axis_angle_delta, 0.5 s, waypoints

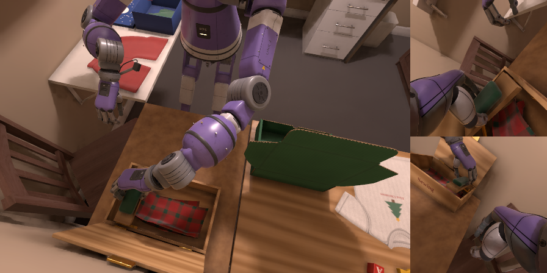R 401 -224 902, 7 0 -100, 100 0 7, 22, tips 15 28 124, 21 65 125, 4 65 125, -12 66 122. L 639 -65 896, 35 -17 -92, 4 99 -16, 38, tips 14 -21 124, 21 -74 125, 4 -75 125, -12 -75 122. Base. Camera 733 158 1527, -47 -8 -88, -24 97 3

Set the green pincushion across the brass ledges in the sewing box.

right gripper: 2.2; thumb: 0.0 0.0 0.0; index: 0.0 0.0 -0.1; ring: 0.0 0.0 0.0
left position: 0.0 0.3 -2.6; rotation: -1.00 0.00 0.00 5.9; gripper: 2.4; thumb: 0.1 -2.7 -0.8; index: 0.0 1.6 -0.4; middle: 0.0 0.9 -0.2; ring: 0.0 0.4 -0.1
